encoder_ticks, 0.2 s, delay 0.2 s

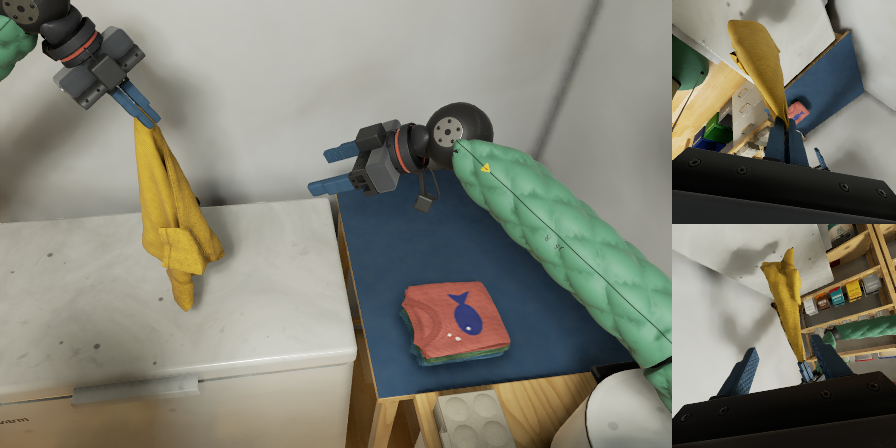R joints 77 85 -64 121 -46 54 -45, 636 -355 441, 27 82 -50, -95 31 0, 70. L joints 81 21 -52 105 -88 98 122, 700 -90 494, 4 -47 -88, 63 -67 38, 3. Torso joints 746. Camera 49 -334 945, 69 -5 -73, -4 -100 3
2927,3014,1322,3421,1523,2667,1541,70,2971,2283,1461,3242,1045,3162,3434,3,746

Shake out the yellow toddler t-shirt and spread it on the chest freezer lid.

2927,3014,1322,3421,1523,2667,1541,70,2971,2283,1461,3242,1045,3162,3436,0,747
